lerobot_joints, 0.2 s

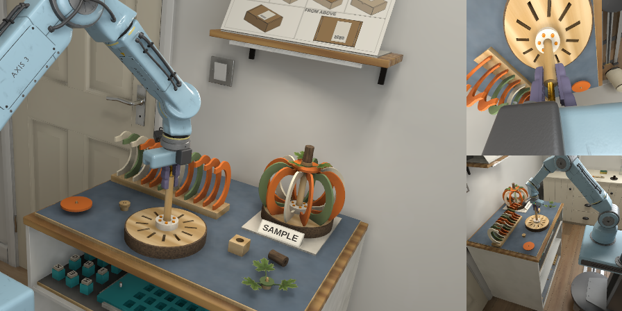R joints 1 39 -14 99 -1 52 71, 579 -105 161, 0 0 -100, -96 28 0, 17. Torso joints 592. Base. Camera -264 -664 610, 85 41 -34, 47 -87 12
{"j1.pos": 1.4, "j2.pos": 38.5, "j3.pos": -14.5, "j4.pos": 98.7, "j5.pos": -1.1, "j6.pos": 51.8, "j7.pos": 70.7, "grip.pos": 23, "t1.pos": 592.1, "forward.pos": 0.0, "left.pos": 0.0, "turn_left.pos": 0.0}

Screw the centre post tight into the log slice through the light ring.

{"j1.pos": -3.6, "j2.pos": 39.9, "j3.pos": -22.7, "j4.pos": 98.6, "j5.pos": 6.0, "j6.pos": 53.2, "j7.pos": 91.7, "grip.pos": 15, "t1.pos": 591.9, "forward.pos": 0.0, "left.pos": 0.2, "turn_left.pos": 0.0}
